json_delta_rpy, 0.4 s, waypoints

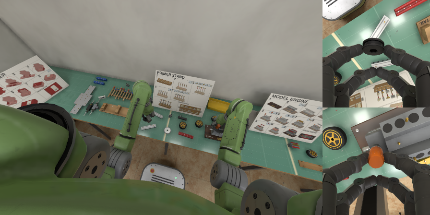R 464 -263 130, 0 1 -100, -32 -95 -1, 15, tips 19 -16 146, 18 16 146, -18 5 141, -18 -5 141. L 401 190 191, 0 1 -100, 51 86 1, 26, tips 18 16 147, 18 -26 146, -18 -6 144, -18 7 144. Base. Camera 99 18 848, 50 13 -85, 26 -97 0

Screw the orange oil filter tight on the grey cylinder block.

{"right": {"position": {"x": 7.8, "y": 8.7, "z": 0.4}, "rotation": {"roll": -0.4, "pitch": -0.2, "yaw": -39.7}, "grip": 0.00, "thumb": {"thumb_x": 0.0, "thumb_y": 16.4, "thumb_z": -6.5}, "index": {"index_x": 0.0, "index_y": -22.1, "index_z": -9.4}, "middle": {"middle_x": 0.0, "middle_y": -9.4, "middle_z": -4.0}, "ring": {"ring_x": 0.0, "ring_y": 9.4, "ring_z": -4.0}}, "left": {"position": {"x": -0.2, "y": -0.1, "z": 0.2}, "grip": 0.09, "thumb": {"thumb_x": 0.0, "thumb_y": -9.8, "thumb_z": -3.6}, "index": {"index_x": 0.0, "index_y": 14.6, "index_z": -4.0}, "middle": {"middle_x": 0.0, "middle_y": 5.8, "middle_z": -2.6}, "ring": {"ring_x": 0.0, "ring_y": -5.9, "ring_z": -2.5}}, "base": {"forward": 0.0, "left": 0.1, "turn_left": 0.0}}
